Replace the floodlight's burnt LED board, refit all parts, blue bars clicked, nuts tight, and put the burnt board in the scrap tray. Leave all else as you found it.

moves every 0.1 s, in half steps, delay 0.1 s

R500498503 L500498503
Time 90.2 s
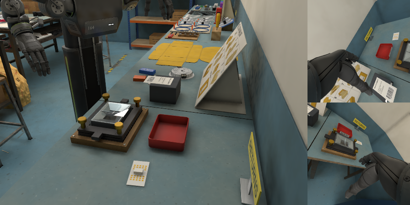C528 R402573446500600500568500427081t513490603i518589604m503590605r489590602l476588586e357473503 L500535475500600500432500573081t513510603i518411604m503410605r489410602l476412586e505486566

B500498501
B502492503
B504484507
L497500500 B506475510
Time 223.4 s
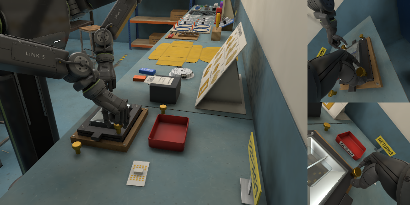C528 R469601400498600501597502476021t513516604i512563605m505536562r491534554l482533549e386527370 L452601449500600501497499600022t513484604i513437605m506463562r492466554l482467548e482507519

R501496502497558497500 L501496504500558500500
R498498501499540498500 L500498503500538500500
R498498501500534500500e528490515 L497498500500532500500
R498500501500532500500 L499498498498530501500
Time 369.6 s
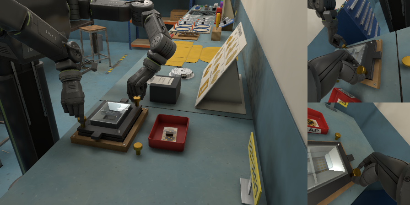C528 R441600410501600500525500403011t513524604i513556605m506538553r491536547l482535543e402509384 L483601443500600499590500543011t512476604i512443605m506462552r492466548l482466543e487539520

hold
hold
R500498503500492500500t502512497i502486496e501490507 L501498504500492500500t501490498i503516496r500499499l500499500
R500498503500482500500t501505499i501493499e497484505 L501498504500482500500t500496499i501507498
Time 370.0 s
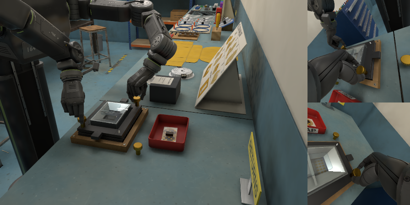C528 R441600410500600500523500403011t513524604i513556605m506538553r491536547l482535543e404508385 L483601442500600499591500541011t511476604i512443605m506462552r492465548l482466543e487539519

R500498503500452500500t500499500i500501500 L501498504502452499500t501500500i500499500r500501500l500501500
R500498503500422500500 L501498504502422499500t500501500r500501501l500501500
R500498503500392500500t500498500i500501500e423502445 L500498503502390499500t501502500i500499500e506460570
R497498503500376500500t500498500i500502500e385534419 L498498501500374500500t500503500i500499500
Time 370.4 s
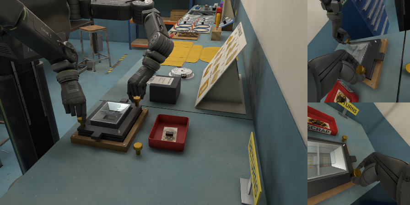C528 R441600410500600500558500418014t514522604i513559605m506538553r491536547l482535543e398505382 L483601443501600501570499571014t512477604i512439606m506462552r492466548l482467543e488537527

R496498501500384500500t500496500i500504500e376552416 L497498500498382501500t500505500i500499500
R496498498499402498500t499495500i500504500m500499504r500498502l500500501e381558430 L494496499497400503500t500505500i500498499m500501504r500500502l501500503
R499498498500418497500i500502500m500500505r500497503l500498505e402550451 L496496501497418503500m500502506r500499504
R500498500500424497500m500500505r500499505l500499503e412544464 L495498504498424501500t501503501i500499500m500501506r500500504l500499504e485420473
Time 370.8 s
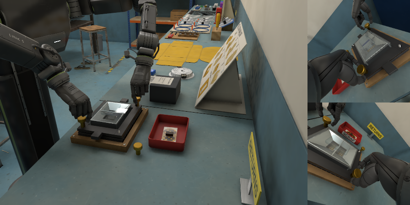C528 R441600410499600500594501466020t513517604i513562605m506537556r491534549l482534545e379513370 L483601443501600501515499599020t512482604i512437605m506463556r492466550l482467546e487521531

R500498500500420497500m499500505r500500503e420536473 L495498504498420501500m499500505l500500503e497482497
R497500500500412500500r500500502l501500501e435524481 L494498502498412501500m499500504r500500502l500501503
R498500501500406500500m500499503r500500502e461498494 L500496500497404500500r500500502
R500498503502412499500l500500501e491474505 L504494499496410498500i500501500m500500502l500500501
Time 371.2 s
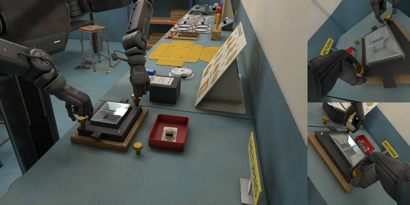C528 R441601410499600499600501508021t513517604i513562605m505537561r491534552l482534547e369517367 L482601443499600502475498597022t512484605i512436606m505464561r492466553l482467549e486519530

R500498500502422499500r500500502l500500501e508468509 L504496499496418498500r500500502
R503496497500430497500m500500501r500500502l500500501e514482507 L502498499497426497500
R503498497500430497500l500500501e501526494 L500498500499428498500
R503498500499416498500l500500501e490578482 L497498500500416500500l501500501e494506437
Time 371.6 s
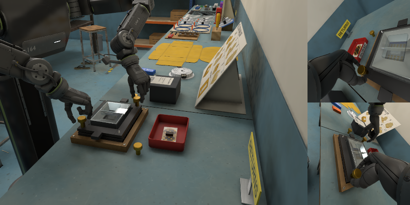C528 R441601410499600499586501551020t513516604i513562605m505536562r491534555l482533548e368514368 L483601443500600500433500574021t512484605i512437606m505464562r492466555l482467550e487525528

R500498503502400499500e496604480 L497500500500402500500e484486409
R497496503502382499500 L497500500500384500500e470452382
R496496501504368499500l501500501 L498500501502370499500e449434358
R497496505504368499500 L500498503502370499500e437432362
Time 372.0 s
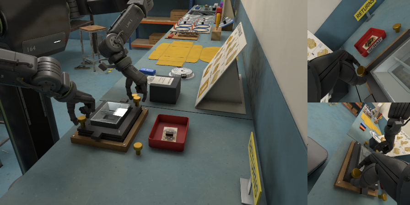C528 R441601409499600498545502589020t513516604i513562605m505536562r491534555l482533549e368527365 L483601443499600499403499526021t512484605i512437606m505464562r492466556l482467550e485524516

R498498507504380499500 L500496503502380499500e435444382
R499498506502410499500l500499500 L500494503502410499500e447464414
R499498506500448500500 L498494501502446499500
Re522494508
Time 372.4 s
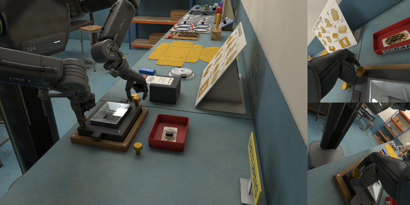C528 R441600410500600501482499598020t513516604i513562605m505537562r491534555l482533550e380532368 L483601443500600500407500463021t512484605i512437606m505464562r492466556l483467550e476514496

hold
L500500503
hold
Rt500503500i500497500 Lt500497500i500504500
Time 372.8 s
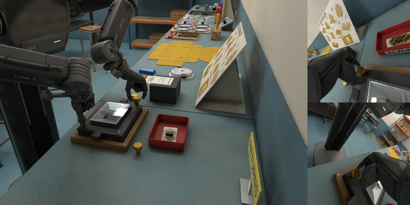C528 R441600410500600501477499597020t513516604i513562605m505537562r491534555l482532550e383531369 L483600443500600500409500458021t512484605i512437606m505464562r492466556l483467550e474513493

R498498501499502498500t500505500i500495500 L500500503500504500500t500494500i500506500e496494498
R498500501499506498500i500495500 L498500504500508500500i500506500e493488498
Rt500504500i500495500 Lt500495500i500507500
R497500503500506500500t500504500i500495500 L498498504500506500500t500501500i500507500
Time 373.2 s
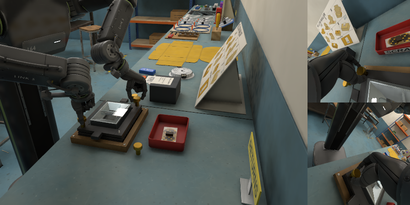C528 R441600410500600500478500598014t513521604i513558605m505536562r491534555l482532550e383531368 L483601443500600500408500460015t513480605i512443606m505464562r492466556l483467550e473512493

R498498504500504500500t500499500i500498500 L500498503500504500500i501507500
R500498503500512500500t501505499i501494498m500500499 L500498503500512500500t500494498i501505498l500500499
R500498503500540500500t501511497i501489496m500500497r500500498l501501498 L498500501500540500500t501486497i502509497m500500498r500500498l500500498
R498498501500574500500t502516496i502486496e446490485 L498498501498574501500t501481495i502514495m500500497
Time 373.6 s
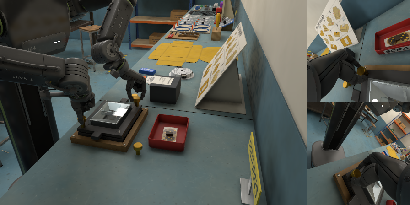C528 R441601410500600500487500599012t513521604i513555605m505537561r491534555l482533549e380531368 L483601443500600501405500468013t513480604i513446606m505464562r492466555l482467549e473511494

R498498501500606500500m500500497r500500497 L498498501498606501500i502515495r500500497l500500498e540496579
R498498501500626500500i502486496m500500497l500500498 L500498503498626501500t501485496i502514495m500500497l501500498e552516603
R498498501500626500500r500500498e426476489 L498498504499626498500t502484496i503515495r500500498e559542620
R498498504502618499500m500500497r500500498l500500498 L498498504499616498500m500500497r500500498l500500498e553556623
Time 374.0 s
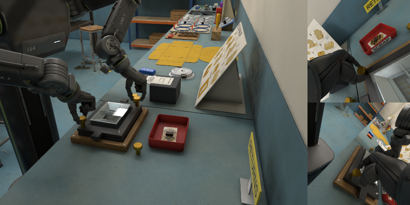C528 R441601409500600499541501591011t512523604i513556605m505537558r492534552l482533547e371528366 L483601443499600501403499523012t513478604i513446605m505463559r492466552l483467547e478510503

R498498504502608499500r500500498l500500498e455492496 L497498503499608498500t500485496r500500498l500500498e539550613
R497498505502602499500e461524494 L498498501498604501500m500500497r500500498e526540600
R497498505502602499500m500500498r500500498l500501498e464560494 L498498501498604501500r500500498l500500498e517530582
R497498503502600499500 L497498503498598501500e510520565
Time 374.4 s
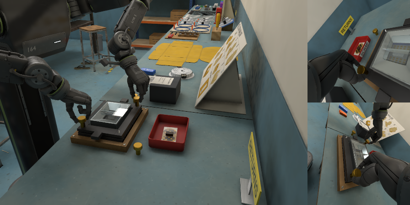C528 R441601410498600499590502543011t511523604i512556605m506537555r492534550l482534545e361529364 L483601443500600501442499581011t513477604i513445606m505463555r492466550l482467545e486519525

R498498501500592497500 L498498504498588501500m500499498r500499498l500499499e505510543
R498498501500582497500m500501498r500501499l500501499 L497498505498580501500
R498498501499576498500 L498498504498574501500e494472492
R500498503499576498500 L500498503498572501500t501489497i502518494r499499499l500499499
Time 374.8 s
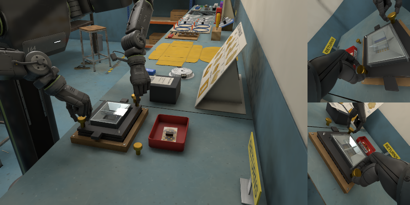C528 R441601410500600500600500500011t512523604i513556605m506537553r492534548l482535543e360534364 L483601443500600501482499598011t513476604i513443606m505462553r492465548l482466544e486519530

R500498503499578498500 L500498500498574501500
R498498504500580500500r500501499e570508509 L498498501498578501500
R499498506501582502500e594476516 L498498504500582503500
R499500508500586503500e634406539 L497498505500588503500
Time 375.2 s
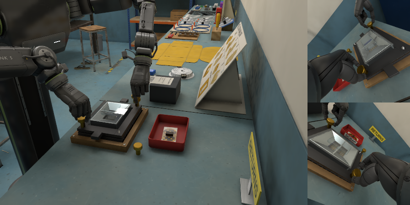C528 R441601410500600501590500457011t512523604i513556605m506538552r492535548l482535543e368538365 L483601442501600501525499597011t514476604i512444605m505462553r491465547l482465543e487523531

R498500507500592503500e657356567 L497498505500594503500
R496498501497598503500e658344592 L497498505498598504500
R495496497495600504500t504511497r500501499e634372604 L497498505498598504500
R495496497495594504500e605412598 L497496505500590503500
